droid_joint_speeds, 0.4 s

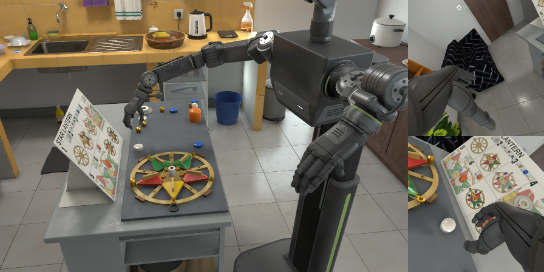R joints 46 65 -59 66 98 -41 -33, 555 -472 107, 0 1 -100, 94 34 0, 38, tips 13 13 104, 20 64 105, 5 64 105, -8 34 55, -18 33 50. L joints 56 119 -39 124 105 -61 16, 358 430 427, 0 0 -100, -100 0 0, 81, tips 13 10 103, 18 -89 104, 3 -90 105, -11 -90 102, -24 -88 86. Torso joints 852. Base. Camera 740 825 830, -31 -80 -52, -93 36 0

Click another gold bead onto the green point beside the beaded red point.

[-0.16, -0.11, 0.14, -0.56, 0.19, 0.11, -0.21, 0.53, 0.000, 0.000, 0.000, 0.000, 0.000, 0.000, 0.000, 0.000, 0.000, 0.000, 0.000, 0.000, 0.000, 0.000, 0.000, 0.00, -0.01, 0.00, 0.00, 0.00, 0.00, 0.00, 0.00, 0.000, 0.000, 0.000, 0.000, 0.000, 0.000, 0.000, 0.000, 0.000, 0.000, 0.000, 0.000, 0.000, 0.000, 0.000, 0.000, 0.000, 0.000, 0.000]
